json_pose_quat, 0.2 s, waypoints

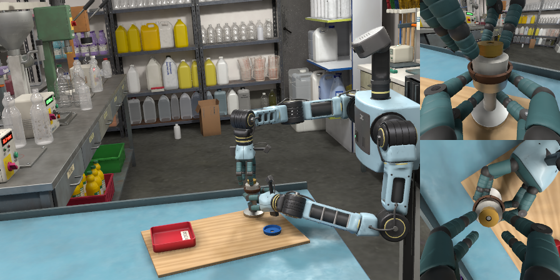R 537 56 144, 0 0 -100, 19 98 0, 38, tips 19 -27 131, 19 27 131, -19 27 131, -19 -27 131. L 517 64 75, 54 -83 -17, -84 -54 -1, 48, tips 19 32 131, 19 -32 131, -19 -17 131, -19 18 131. Base. Camera 582 1732 771, 4 -96 -27, -100 -2 -8
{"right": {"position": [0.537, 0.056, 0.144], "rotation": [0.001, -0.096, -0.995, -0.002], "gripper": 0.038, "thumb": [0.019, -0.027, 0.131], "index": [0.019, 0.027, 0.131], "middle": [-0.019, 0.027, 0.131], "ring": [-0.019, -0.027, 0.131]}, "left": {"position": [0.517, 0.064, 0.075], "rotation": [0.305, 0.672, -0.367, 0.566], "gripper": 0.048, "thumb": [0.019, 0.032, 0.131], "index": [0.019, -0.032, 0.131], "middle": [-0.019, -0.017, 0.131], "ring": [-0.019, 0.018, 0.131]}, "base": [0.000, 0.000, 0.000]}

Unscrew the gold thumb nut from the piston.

{"right": {"position": [0.537, 0.054, 0.144], "rotation": [0.001, -0.172, -0.985, -0.001], "thumb": [0.019, -0.028, 0.131], "middle": [-0.019, 0.028, 0.131]}, "left": {"rotation": [0.306, 0.674, -0.361, 0.567], "gripper": 0.031, "thumb": [0.019, 0.006, 0.122], "index": [0.019, 0.008, 0.115], "middle": [-0.019, 0.018, 0.110], "ring": [-0.019, -0.018, 0.109]}}
